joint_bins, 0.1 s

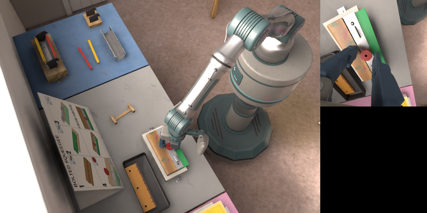R joints -38 50 83 0 46 -34, 538 392 919, 0 1 -100, -95 32 0, 42. Torso joints 244. Base. Camera 665 822 2111, -7 -46 -88, -99 12 1

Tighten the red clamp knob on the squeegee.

129 127 130 128 127 84 120 128 128 128 128
